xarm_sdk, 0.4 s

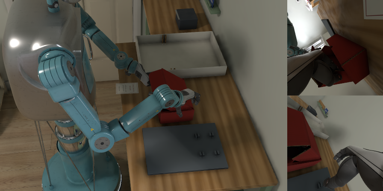R 528 -162 961, 24 2 -97, 79 57 21, 70, tips 15 4 124, 21 89 125, 4 89 125. L 468 86 893, 98 2 -21, -2 100 1, 0, tips 15 -31 124, 21 -44 123, 4 -44 123. Base. Camera 206 -1073 2049, 10 68 -73, 99 -13 1
right.set_servo_cartesian([527.5, -162.5, 961.0, 168.0, 6.7, 124.6])
right.set_gripper_position(620)
right.move_thumb(15.0, 4.2, 124.0)
right.move_index(21.4, 89.2, 125.3)
right.move_middle(3.9, 89.3, 125.2)
left.set_servo_cartesian([467.6, 86.0, 893.2, 176.4, 78.0, 177.5])
left.set_gripper_position(0)
left.move_thumb(15.1, -31.0, 123.6)
left.move_index(20.6, -43.6, 123.1)
left.move_middle(4.1, -44.4, 123.3)
base.move(0.0, 0.0, 0.0)

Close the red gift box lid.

right.set_servo_cartesian([565.1, -124.9, 955.2, 182.0, -18.5, 107.0])
right.move_thumb(14.9, 3.7, 124.1)
right.move_index(21.0, 89.2, 124.9)
right.move_middle(3.9, 89.5, 125.2)
left.set_servo_cartesian([467.6, 85.8, 893.0, 176.3, 77.9, 177.4])
left.set_gripper_position(3)
left.move_thumb(16.3, -47.2, 118.6)
left.move_index(18.6, -32.8, 117.3)
left.move_middle(4.5, -41.7, 121.9)
base.move(0.0, -0.1, 0.0)
